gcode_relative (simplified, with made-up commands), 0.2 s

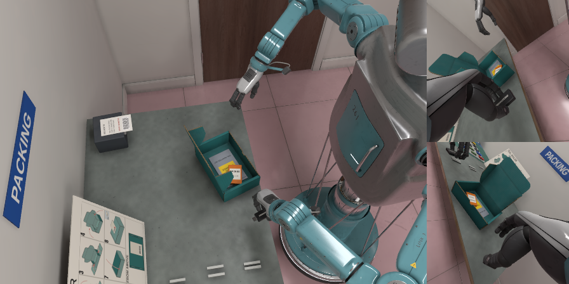R 387 -301 143, 4 -4 -100, 87 50 1, 57, tips 15 11 125, 21 83 125, 4 83 125. L 422 114 104, 5 1 -100, -30 95 0, 23, tips 15 -27 124, 21 -65 125, 4 -65 125. Base. Camera 649 545 1211, -9 -54 -84, -98 19 -2

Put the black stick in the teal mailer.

T1 G91 G1 X0.0 Y0.0 Z0.0 A0.0 B0.0 C0.0 S56.7
T2 G91 G1 X-17.6 Y-43.7 Z3.4 A-0.3 B-0.3 C7.9 S8.9
